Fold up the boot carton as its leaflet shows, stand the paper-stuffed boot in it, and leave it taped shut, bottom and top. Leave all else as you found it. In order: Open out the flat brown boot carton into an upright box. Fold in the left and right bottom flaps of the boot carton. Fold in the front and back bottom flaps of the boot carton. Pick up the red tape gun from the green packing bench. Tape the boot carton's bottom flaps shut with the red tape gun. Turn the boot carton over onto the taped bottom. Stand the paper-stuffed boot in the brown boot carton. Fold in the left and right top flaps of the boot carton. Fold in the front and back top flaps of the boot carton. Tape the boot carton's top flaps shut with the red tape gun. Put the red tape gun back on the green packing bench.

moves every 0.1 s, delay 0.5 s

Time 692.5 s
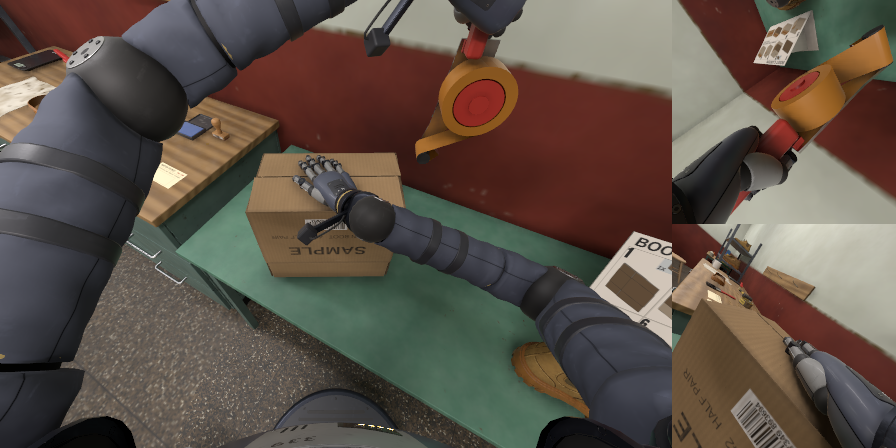C552 R488613354481590539462456582029t555604575i527643597m505653603r482644598l460622586e582600292 L553528373541524588419465548000t537431603i519468584m505469576r491468576l482472573e446531316 E500552

Rt503498502m500502495 L516541501503494509500
Rt503498502i498495505m500503494 L508541502501497506500
Rt502498502m500501499 L504541501500499504500
Rm500499502r500499500 L503539500499500503500
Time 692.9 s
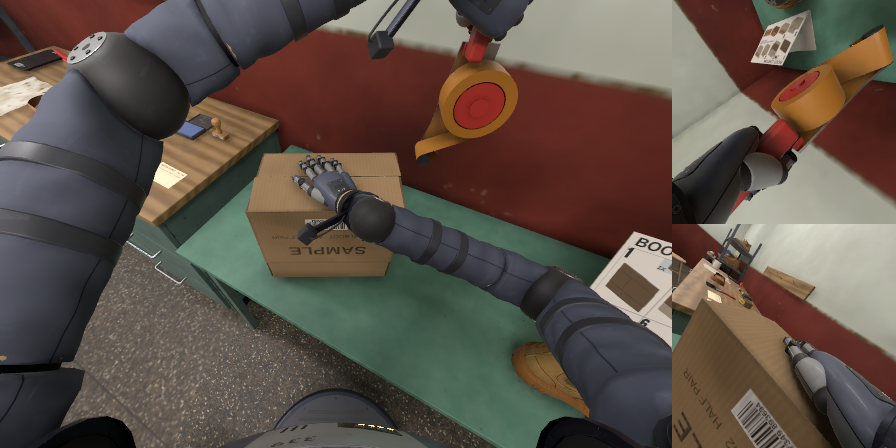C552 R488613354481590539462457582029t556604574i527643597m504653603r482644598l460623585e582600292 L555531373537524589419461544000t537431603i519468584m505469576r491468576l482472573e448528315 E500552

Rm500498504l500500499 L501536500499500503500
Rt502498502m500498503r500499501 L493523500e495516505
R501511498r500498502 L486510500499500501500e486511505
Ri498494507l500500501 L481501500
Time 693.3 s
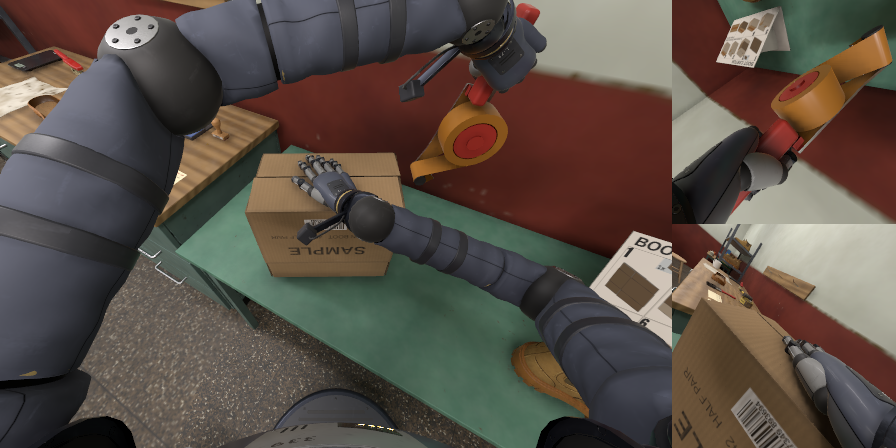C552 R488613354481590539462457582031t557604574i527644596m504655598r483645597l460623585e581600292 L562548374525522594422447533000t537430603i519468584m505469576r491468576l482472573e457527313 E500552

Rl500500501 L481500500
Rm500499502r500500501 L480501500
Rt502498502i498493507 L480502501499500502500t499484485r500499498
Rr500498503l500501499 L485501502t500484484r500498499
